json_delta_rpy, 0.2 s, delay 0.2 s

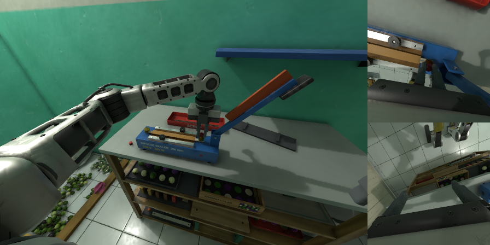R 319 -251 221, 0 0 -100, 0 100 0, 110. L 507 113 112, 0 0 -100, 17 -99 0, 15. Base. Camera 122 34 426, 77 32 -56, 38 -93 0

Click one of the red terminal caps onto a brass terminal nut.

{"left": {"position": {"x": 0.2, "y": -0.2, "z": -5.8}, "grip": 0.00}}
